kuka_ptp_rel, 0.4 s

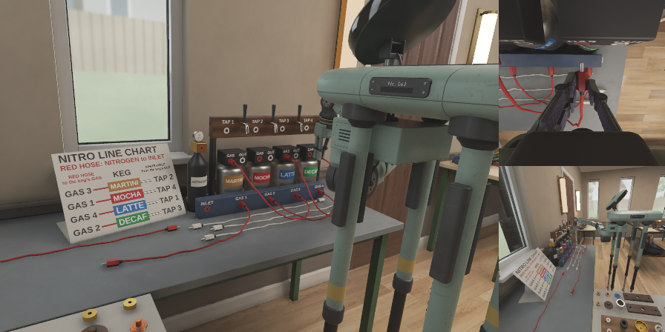R joints 82 103 -75 90 102 -97 11, 689 -304 961, 14 0 -99, 0 -100 0, 19. Torso joints 600. Base. Camera -389 707 1271, 83 -49 -25, -50 -87 5

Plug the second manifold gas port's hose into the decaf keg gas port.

PTP_REL {A1 -1.26, A2 0.52, A3 -0.95, A4 -1.67, A5 0.26, A6 0.36, A7 -0.34}
GRIP(0.4)
